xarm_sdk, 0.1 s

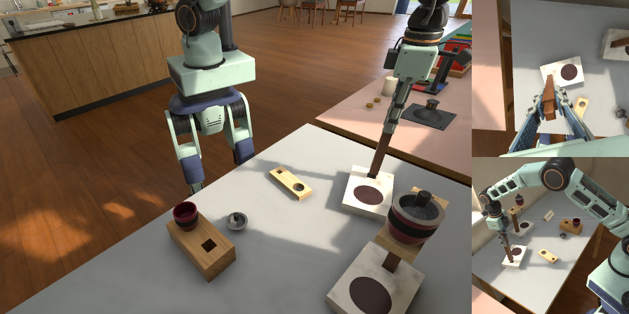R 568 286 1009, -1 -1 -100, 60 -80 0, 21. Base. Camera 914 -264 1342, -74 29 -61, 42 91 -7
arm.set_servo_cartesian([568.0, 285.9, 1008.5, -179.9, 0.7, 36.9])
arm.set_gripper_position(128)
base.move(0.0, 0.0, 0.0)

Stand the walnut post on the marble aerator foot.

arm.set_servo_cartesian([568.0, 285.9, 1003.5, -179.9, 0.7, 37.0])
arm.set_gripper_position(1)
